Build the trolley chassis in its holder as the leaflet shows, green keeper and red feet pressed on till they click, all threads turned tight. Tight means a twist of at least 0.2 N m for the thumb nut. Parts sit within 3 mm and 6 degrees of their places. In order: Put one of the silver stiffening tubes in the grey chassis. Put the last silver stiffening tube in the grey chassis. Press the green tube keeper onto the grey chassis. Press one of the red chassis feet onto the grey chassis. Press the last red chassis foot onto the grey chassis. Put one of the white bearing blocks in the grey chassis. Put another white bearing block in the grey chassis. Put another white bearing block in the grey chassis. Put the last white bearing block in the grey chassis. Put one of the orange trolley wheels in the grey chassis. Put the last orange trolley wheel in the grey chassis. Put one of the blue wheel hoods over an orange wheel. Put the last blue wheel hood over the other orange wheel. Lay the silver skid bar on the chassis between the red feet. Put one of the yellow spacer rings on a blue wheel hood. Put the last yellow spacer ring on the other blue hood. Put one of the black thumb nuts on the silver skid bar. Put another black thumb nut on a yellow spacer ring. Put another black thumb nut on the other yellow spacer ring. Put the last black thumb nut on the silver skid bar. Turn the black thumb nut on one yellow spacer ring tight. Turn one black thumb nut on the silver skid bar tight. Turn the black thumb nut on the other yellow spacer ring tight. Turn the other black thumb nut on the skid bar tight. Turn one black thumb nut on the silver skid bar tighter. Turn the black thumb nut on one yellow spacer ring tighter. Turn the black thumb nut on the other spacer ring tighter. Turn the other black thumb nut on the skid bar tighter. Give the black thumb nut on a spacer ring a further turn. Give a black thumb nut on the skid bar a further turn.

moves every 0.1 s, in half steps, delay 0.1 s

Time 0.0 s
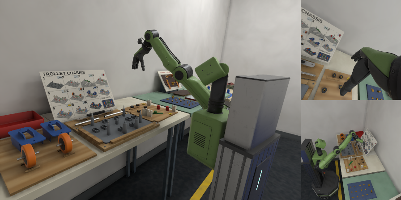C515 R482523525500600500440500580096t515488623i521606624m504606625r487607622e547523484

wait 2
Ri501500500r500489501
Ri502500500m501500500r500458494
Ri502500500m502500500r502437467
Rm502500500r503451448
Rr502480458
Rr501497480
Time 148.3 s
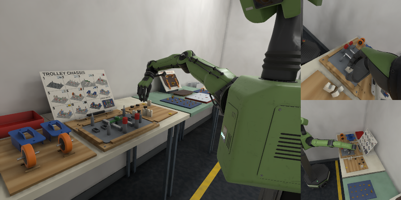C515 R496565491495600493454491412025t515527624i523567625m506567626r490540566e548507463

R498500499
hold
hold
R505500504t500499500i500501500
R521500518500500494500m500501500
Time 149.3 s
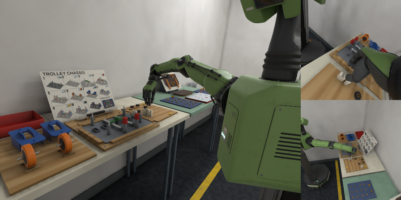C515 R504575498503600496452498412026t515526624i523568626m507568626r490540566e547513464

R501522498
hold
R500500500
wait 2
R498516499501500503500
R499532497503500503500
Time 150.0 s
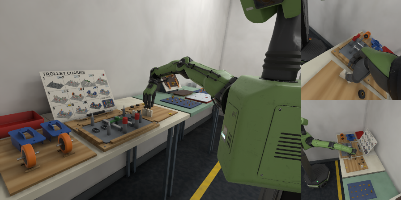C515 R504579498503600497452499412026t515526624i523568626m507568626r490540566e548514464

R499534497503500503500
R500528500503500503500
R500522500
R501518498501500503500
R500510500
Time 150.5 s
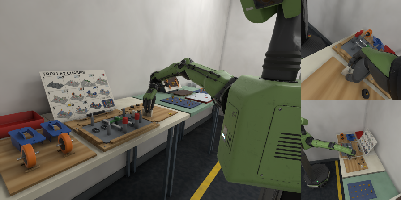C515 R504586498501600499452500412026t515526624i523568626m507568626r490540566e549516465

hold
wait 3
Rt500505500i500495500m500494500
hold
Rt500505500i500494500m500494500
Rt500504500i500494500m500494500
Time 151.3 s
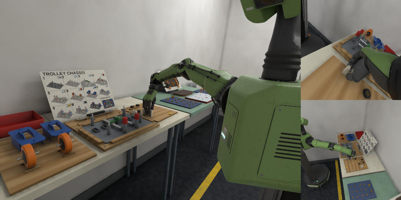C515 R504587498500600500452500412018t515530624i523563626m507563626r490540566e549516465

Rt500504500i500494500m500494500
Rt500504500i500494500m500494500
Rt500503499i500498499m500498499
Rt501510497i499496498m499496497r500501499
Rt502517494i499494497m499493496r500500497
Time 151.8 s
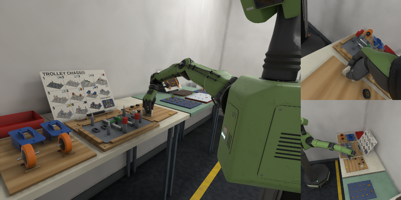C515 R504587498500600500452500412011t515532625i524558626m507558626r490540566e549516465

Rt502518494i499492497m499492496
R500486500i498491497m500491496r500500497
R500464500496498499500i498491497r500500497
R498438499494498500500r500500497
R498416499494496500500t501517494r500500497
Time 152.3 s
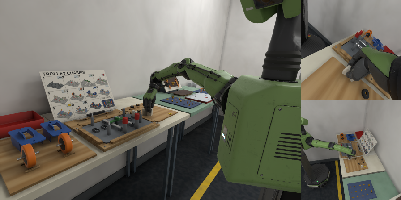C515 R504582498500600498452498412009t515534624i523558625m507557625r490540561e549514465

R492406493494496498500
R477406480494500498500r500501497
R457418464496504501500
R440440448495508502500
R432458439497512503500r500501499
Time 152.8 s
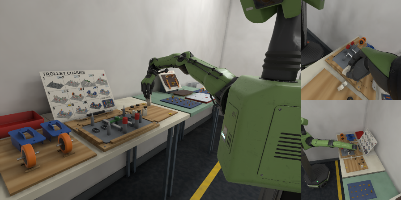C515 R497558493500600493452494413009t515534624i524558625m507557625r490541557e546504461

R434466439499514504500
R445472445499512502500
R460480457501510503500r500501499
R475488474
R491494490
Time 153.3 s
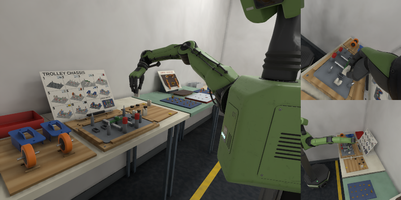C515 R482550478497600493443493418009t515534624i524558625m507557625r490543555e547494457

R499498497499502502500
hold
hold
hold
B500500501
B500500507
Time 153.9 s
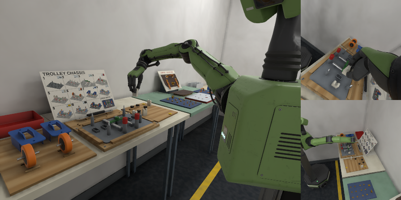C515 R481550478497600493443492418009t515534624i524558625m507557625r490543555e547494458

B500500515
B500500516
hold
hold
hold
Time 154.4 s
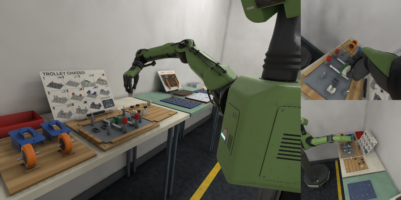C515 R476550474497600493446492416009t515534624i524558625m507557625r490543555e543494456

R492526493500506496500 B500500500
R484556485501510492500
R484578485502510494500
R489588489503510497500
R496584494504510500500
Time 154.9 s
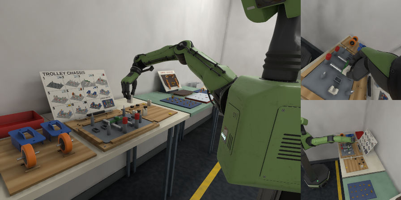C515 R474563472501600494440495420009t515534624i524558625m507557625r490543555e541498457

R499572497504508501500
R501556498506506502500
R500540500e499512504
R500522500
hold
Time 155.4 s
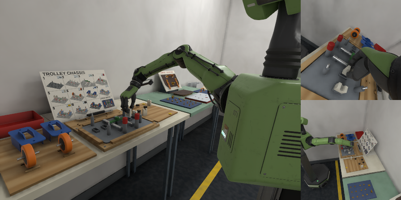C515 R474580471500600497436498423009t515534624i524558625m507557625r490543555e542502459

R498498499502500501500
R498498499
hold
hold
hold
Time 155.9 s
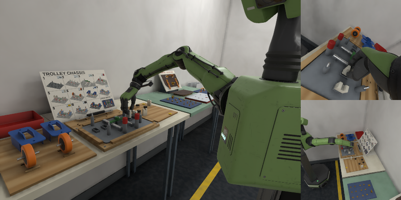C515 R474580472500600498436498423009t515534624i524558625m507557625r490543555e541502459

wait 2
R501502498
R501506498500502500500
R501508498
R501508498
R500508500
R500506500
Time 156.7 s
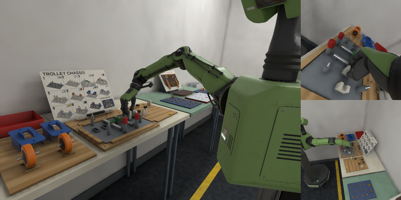C515 R474582471500600498435499424009t515534624i524558625m507558625r490543555e542503459

R500504500500500500500
hold
hold
hold
R499508497502500501500
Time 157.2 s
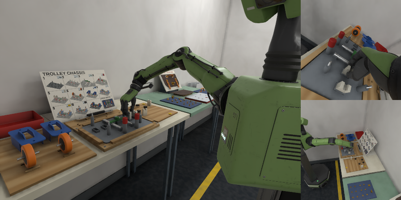C515 R474582471500600498435499424009t515534624i524558625m507558625r490543555e542503459

R499514497
R501510498
hold
Rt503517494
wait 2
Rt501509498i499496499m499496499
Rt499500500i500499500m500499500
Rt500499500i500501500m500501500
Rt500498500i500503500m500503500
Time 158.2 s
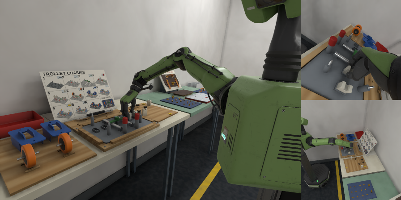C515 R474584471500600499435499424012t515532624i524559626m507559626r490543555e542503459

Rt500497500i500504500m500504500
Rt500494500i500508500m500508500r500499503
Rt500496500i500506500r500498506
Rr500498508
R498500499
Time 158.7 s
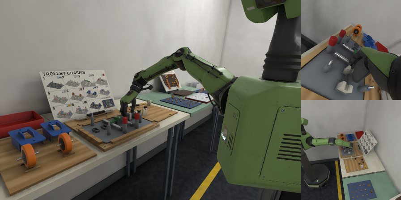C515 R474584471500600499435499424024t515527624i524567626m507566625r490541562e542503459

Rm499502500r500499504
R498484499
R498456499496496499500r500500502
R494430500494494504500
R488414498496494516500
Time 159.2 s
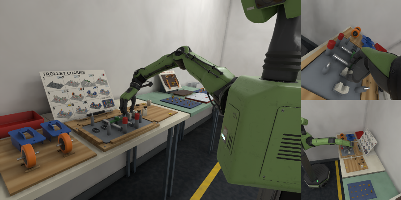C515 R473576471499600497437497423025t515526624i524567626m506567625r490540566e542501459

R479426494499496530500m500499500
R469454490503502542500
R463480490505510547500
R459490489507514550500
R460494487507518550500
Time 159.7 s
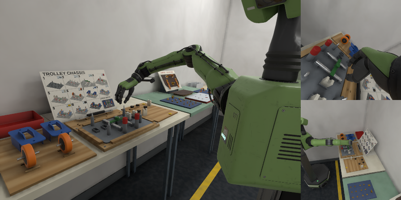C515 R463564469462592502438476425025t515527624i524567626m506567625r490540566e556501463

R462496483507522548500
R464498482507526543500
R468500483506530541500
R474500484503534536500
R483500483501538530500
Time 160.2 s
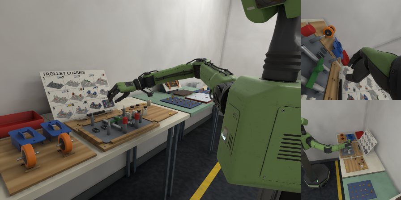C515 R452562465431569524433454442025t515527624i524567626m506567625r490540566e570518468

R492500482499540525500
R500500483496540522500
R508500484493540519500
R514500486491538513500
R515500489490532509500
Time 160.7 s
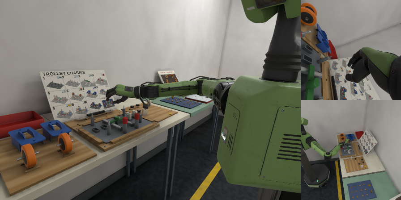C515 R453562462433560544426440469025t515527624i524567626m506567625r490540566e574542468

R514500492491524507500
R508500495494516504500
R505500498
R501500498500502500500
R500500500
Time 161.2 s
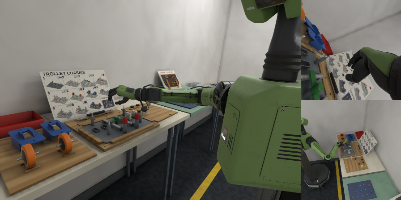C515 R455562461437560550425436481025t515527624i524567626m506567625r490540566e574552466

hold
B500500496
B500500485
B500500470
R502498501 B500500455
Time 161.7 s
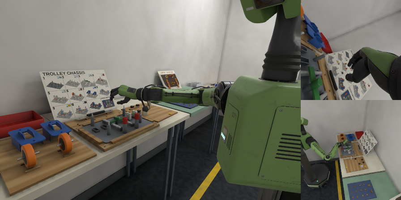C515 R461562466439560553424436485025t515527624i524567626m506567625r490540566e580552466

B500500443
R502500501 B500500434
B500500431
B500500432
R500498500 B500500436
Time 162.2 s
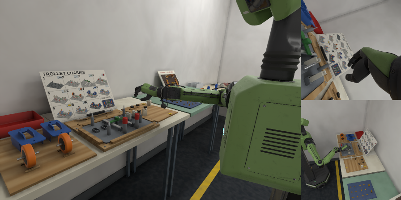C515 R495562492454560566423436503025t515527624i524567626m506567625r490540566e610551463

B500500443
B500500455
B500500470
B500500485
R498502498
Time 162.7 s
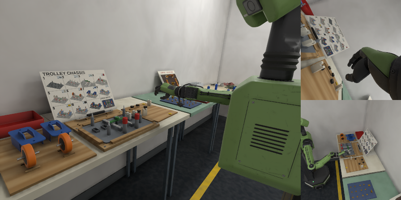C515 R519561503464560572424436515025t515527624i524567626m506567625r490540566e629551458

hold
hold
hold
R496496502495510512500t500499500i500501500m500501500
R490494507488520523500
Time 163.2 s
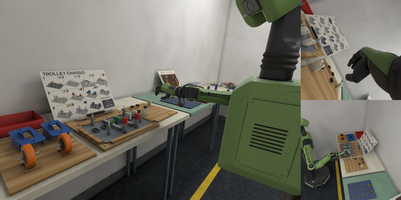C515 R518561503464559572427434518025t515526624i524567626m506567625r490540566e627556457

R481496511480528527500
R471494514474534528500
R459494513467536518500
R453492513462534509500
R453496511458528495500
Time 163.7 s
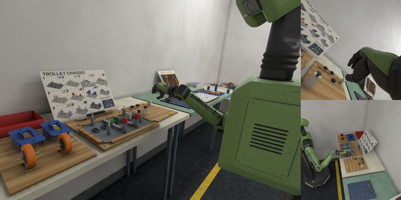C515 R510561506472572564452432555027t515526624i524568626m506567625r490540566e594586449

R456500507455520485500
R458504501454512479500
R462508497456506473500
R465512492458500469500
R469518488460496469500
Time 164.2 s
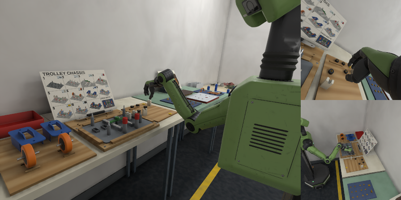C515 R499564505496596529448473581027t515526624i524568626m506568625r490540566e558578448

R475536486464494472500
R483554487472496478500
R492556495485498487500
R498546498
R500526498500500498500
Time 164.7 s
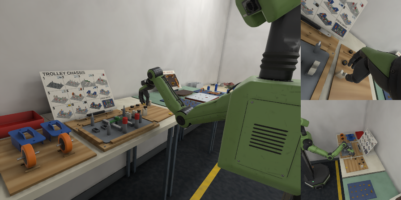C515 R496576502512599508443500582027t515526624i524568626m506568625r490540566e550575446

R500508500500500500500
R498500500
hold
hold
R500516502
R500534502500502500500
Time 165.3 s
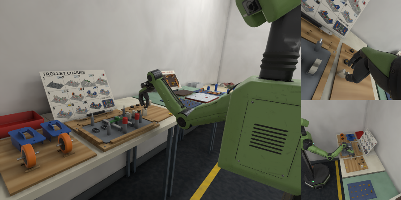C515 R496579502512599509443500582027t515526624i524568626m506568625r490540566e551576445

R502536500
R500530500
R500522500
R500518500
R500510500
